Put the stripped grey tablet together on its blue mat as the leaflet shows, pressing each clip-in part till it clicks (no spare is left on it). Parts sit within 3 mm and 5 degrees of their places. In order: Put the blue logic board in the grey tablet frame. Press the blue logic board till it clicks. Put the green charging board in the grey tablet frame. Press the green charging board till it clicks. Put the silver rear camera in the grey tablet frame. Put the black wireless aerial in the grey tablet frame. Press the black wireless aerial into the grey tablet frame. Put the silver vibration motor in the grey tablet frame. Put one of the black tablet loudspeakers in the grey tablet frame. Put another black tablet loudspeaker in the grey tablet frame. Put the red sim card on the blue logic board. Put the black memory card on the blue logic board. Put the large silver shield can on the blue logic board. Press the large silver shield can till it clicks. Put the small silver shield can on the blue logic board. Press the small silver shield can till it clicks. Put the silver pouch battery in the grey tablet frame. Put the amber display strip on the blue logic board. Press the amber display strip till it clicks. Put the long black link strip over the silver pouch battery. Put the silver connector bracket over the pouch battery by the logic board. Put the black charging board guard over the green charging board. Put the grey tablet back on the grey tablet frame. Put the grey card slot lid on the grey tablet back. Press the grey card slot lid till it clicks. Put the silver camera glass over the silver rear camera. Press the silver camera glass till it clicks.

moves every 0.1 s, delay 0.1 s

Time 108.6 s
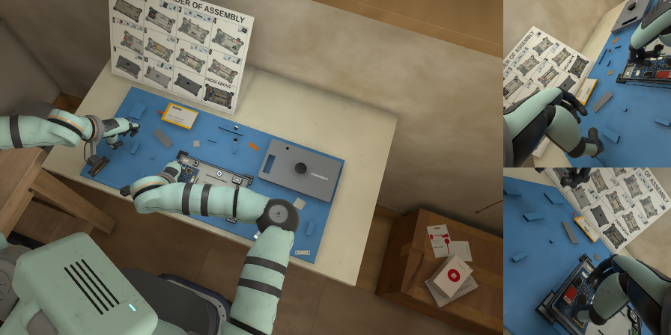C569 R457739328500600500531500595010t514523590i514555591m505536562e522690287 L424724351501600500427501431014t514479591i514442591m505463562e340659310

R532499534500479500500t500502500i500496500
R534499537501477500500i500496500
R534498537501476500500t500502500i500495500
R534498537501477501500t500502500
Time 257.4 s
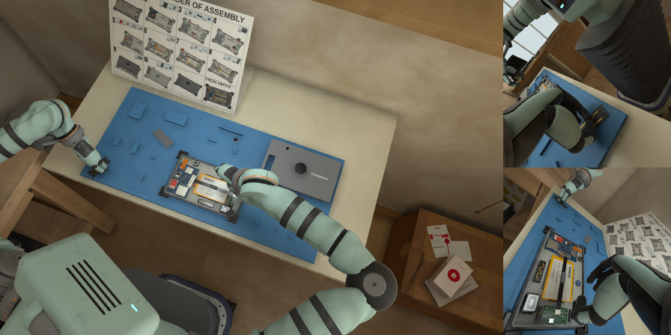C569 R498727319499600501443499582014t514521591i514558592m505536562e563672249 L400746339500600500421500561000t515467591i515454592m505464562e330704306

R547495487500521500500 L500494499m500500497
R547495487500521500500 L500492499t501496498i501505498m500500497
R546495487499521499500 L500491499t500495497i501505497m500500497
R544496488499520499500 Lt500494497m500500497
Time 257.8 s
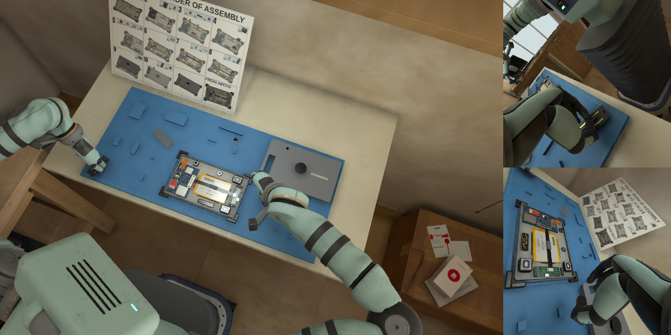C569 R519725314499600501472499596014t514521591i514558592m505536562e569669232 L400743340500600500421500561000t515467591i516455592m505464559e330702307

R539496489500518499500 Li501506496
R529497492500514500500 Lm500500497
R519498494499509500500
R509498497
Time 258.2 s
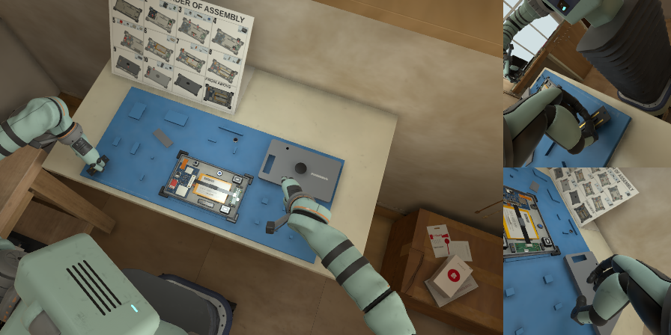C569 R532724310499600501492499600014t514521591i514558592m505536562e570668224 L400743339500600500421500561000t515467591i516455592m505464556e330702307

R502498499500501499500 Lm500499498
hold
R499499499
L500497498
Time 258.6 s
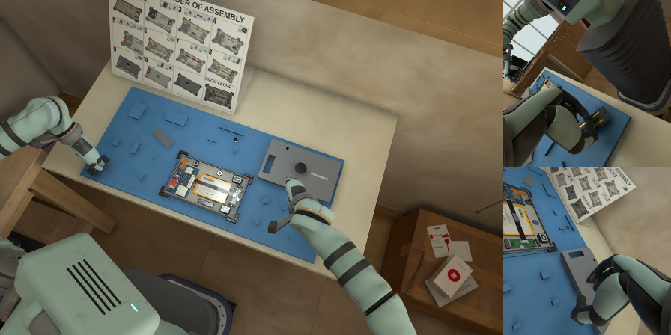C569 R533724310500600500494500600014t514521591i514558592m505536562e570668222 L400743340500600500421500561000t515467591i516455592m505463554e330702307

L504491498
L510487497501499500500
L524490494501497500500
L537495491500496500500
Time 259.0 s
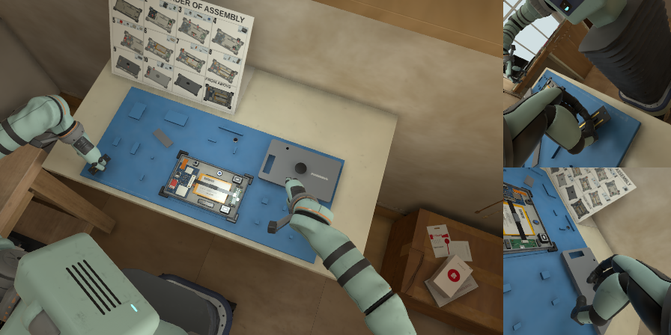C569 R533724310500600500494500600014t514521591i514558592m505536562e570668223 L403740339500600501420499560000t515467591i516455592m505463554e331701308

L545497490500495500500
L549498489500495499500
L550498488500495499500
L550498488500494499500
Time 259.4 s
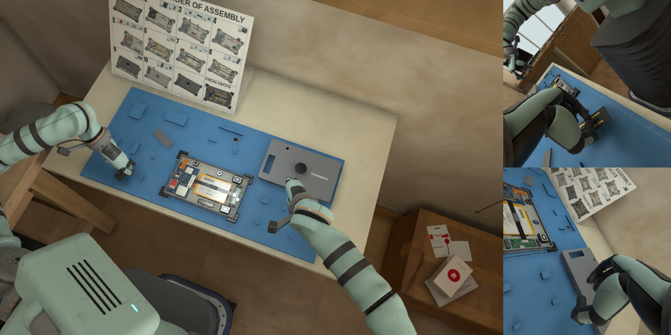C569 R533724310500600500494500600014t514521591i514558592m505536562e570668223 L426740334499600500416499554000t514467591i516455592m505463554e344707317

L549498489500494499500
L549499489501495499500t501493496i501506497m500499499
L550499488501494499500
L550498488500494499500e542511514
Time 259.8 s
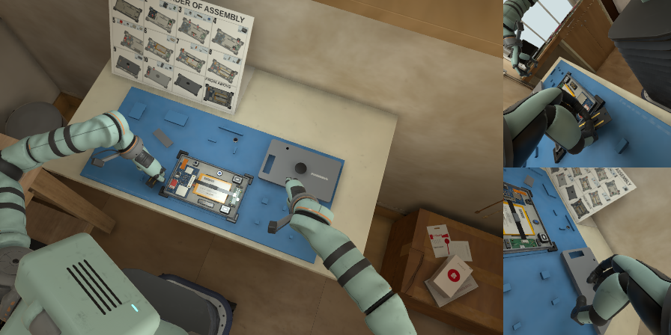C569 R533724310500600500494500600014t514521591i514558592m505536562e570668223 L448740329499600500411499546000t514467591i516455592m505462553e360711325

L549498489500495499500
L549499489501495499500
L549499489501494499500
L549498488500494499500
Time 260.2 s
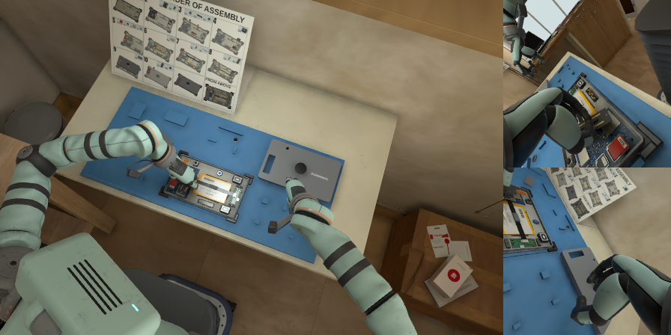C569 R533724310500600500494500600014t514521591i514558592m505536562e570668222 L467740325499600500409499540000t514467590i516455592m505462553e374713329

L549498488500494499500
L548499489501494499500
L544499490501495498500
L538499491501496498500e537503494
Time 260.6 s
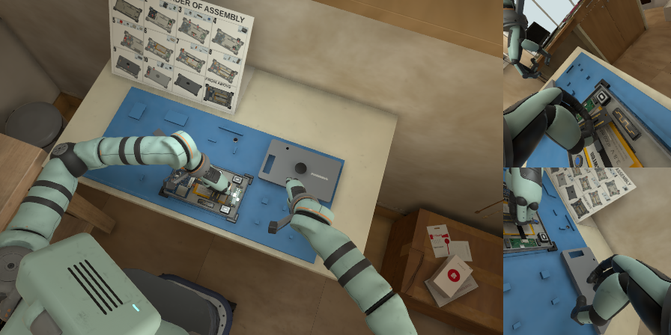C569 R533725310500600500494500600014t514521591i514558592m505536562e570668222 L490740319499600500405499532000t514467590i516455592m505462553e398712330

L525503494501497499500
L512507496500498499500
L503505498
hold
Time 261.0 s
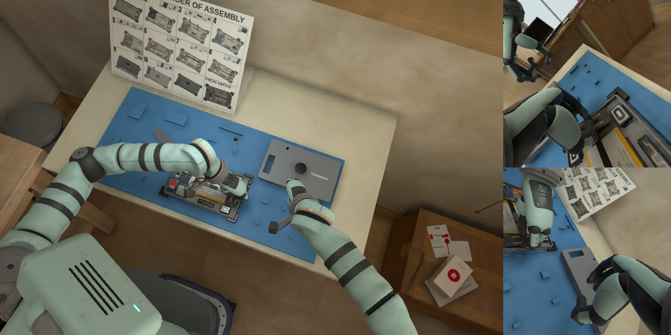C569 R533725310500600500494500600014t514521591i514558592m505536562e570668222 L498742317500600500404500529000t514467590i516455592m505462553e405714328

hold
hold
L500501500501499500500
L500503501
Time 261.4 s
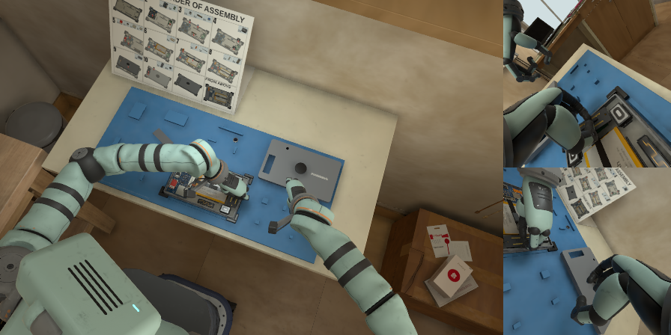C569 R533725310500600500494500600014t514521591i514558592m505536562e570668222 L498743317500600501404500528000t514467590i516455592m505462553e405714328

L499504501500499500500
L499505500
L499507499
L499508499
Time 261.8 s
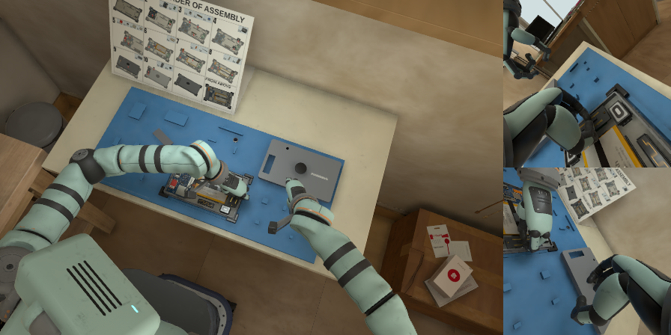C569 R533724310500600500494500600014t514521591i514558592m505536562e570668222 L498744318500600501404500527000t514467590i516455592m505462553e405715327

L499507500t503493497
Lt501493498i501506497
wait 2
L500499500500500500500
hold
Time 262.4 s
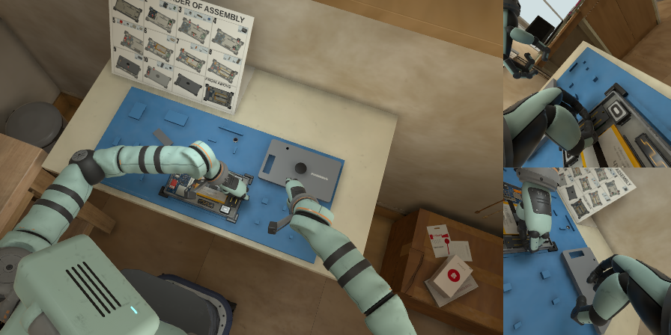C569 R533724310500600500494500600014t514521591i514558592m505536562e570668223 L498744318500600501404500528000t514468589i516455591m505462553e405716327

hold
hold
L499498499
hold
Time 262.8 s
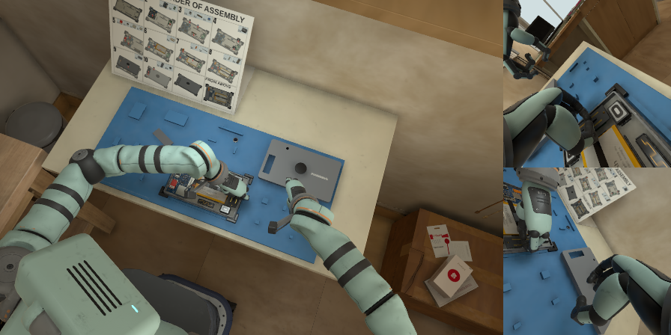C569 R533724310500600500494500600014t514521591i514558592m505536562e570668223 L498744318500600501404500527000t514467590i516455592m505462553e405715327

hold
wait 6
L499500499t501496498i501504498
L499504499t500499500i500501500
L500507500t500501500i500499500
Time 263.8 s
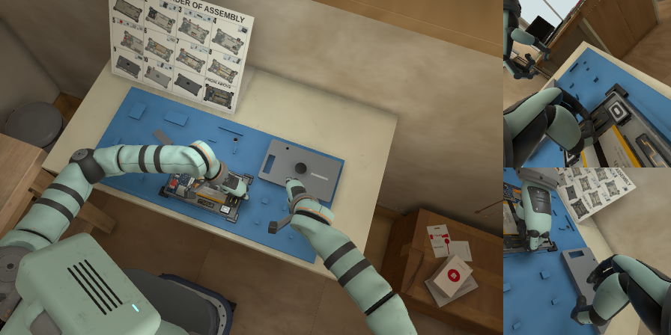C569 R533724310500600500494500600014t514521591i514558592m505536562e570668222 L498744318500600501404500527000t514467590i516455592m505462553e405715327

Lt500502500i500498500
Lt500502501i499497501
Lt500503501i499496502
Lt500505501i498491502m500501503
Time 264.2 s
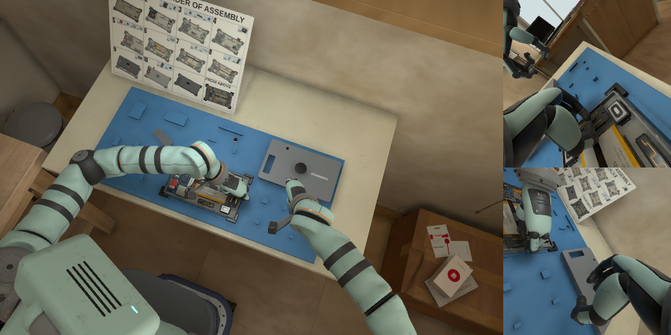C569 R533724310500600500494500600014t514521591i514558592m505536562e570668223 L498745318501600500404501528000t514469589i516455590m505462553e405716327

Lt501506502i498490503m500500504
Lt501507502i498489503m500500504
Lt501507503i498490504m500502504
Lt501507503i498491504m500502504
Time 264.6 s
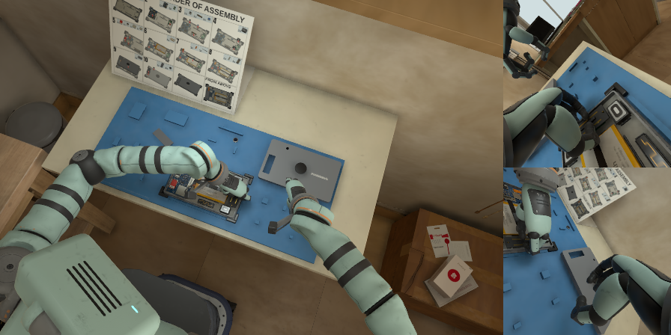C569 R533724310500600500494500600014t514521591i514558592m505536562e570668223 L498745318501600500404501528003t514472588i516451589m505463557e405716327

L499501499t501505502i499495503m500501505
L499498499t501501501i500499502
L500497499t500497500i500502500m500499499
L500494499t500495499i500504499m500500497
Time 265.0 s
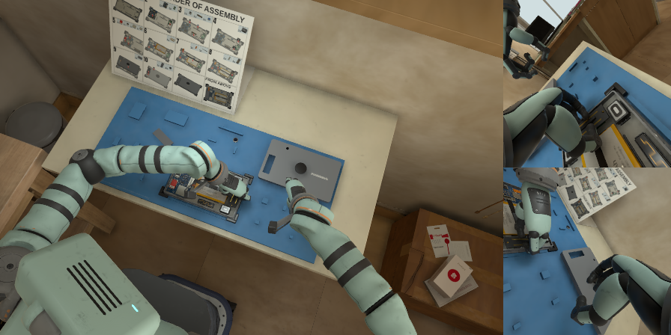C569 R533725310500600500494500600014t514521591i514558592m505536562e570668223 L498744318500600501404500528004t515473590i516451590m506464561e405716327

L499490499t499500501i499497502m500500501
L498489499t500501501i499496502m500500502
hold
Li500499500m500500501
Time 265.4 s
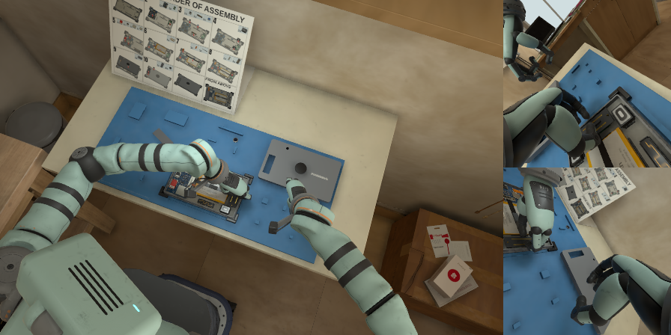C569 R533724310500600500494500600014t514521591i514558592m505536562e570668222 L498741318500600501404500528004t515472590i515448592m506464561e405714328

hold
hold
R501496505500497500500t500496500i500504500 L499489499t500505500i500496500
R504495514500494500500t499491501i499508500 L497479500t499507502i499494500
R509496525500491500500 L491473502500498500500t499506501
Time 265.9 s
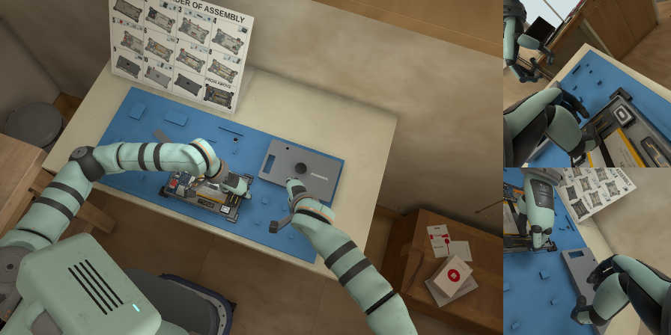C569 R534724312500600500491500600017t514519591i514560592m505536562e570668224 L498738318500600501404500528007t515475590i515446592m506464562e405711329

R514498535500487500500t499495500 L483470503500495500500t499503500
R516498541501485500500t500499499 L469474506500492500500t500501499
R516500542501485500500 L457481509499489500500i500499500
R513503536501487500500 L450486510499487500500
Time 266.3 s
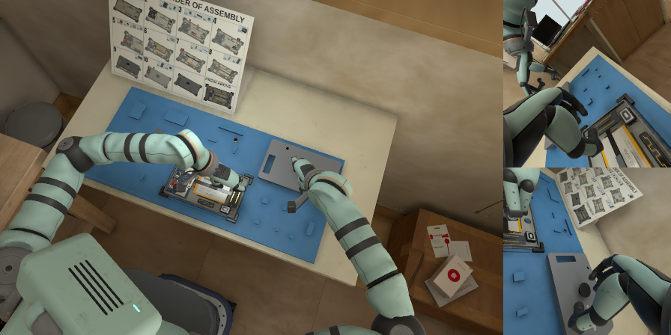C569 R540724325499600500474500597026t513512591i513566592m505536562e569671234 L491728319500600501402500520013t514479591i514442592m506464562e398705332

R509509527501489499500 L449489510500486501500e451493500
R505516515501494499500 L449489509500486501500
R502520506501498499500 L449490509499486501500
R501518501 L450490509499487501500
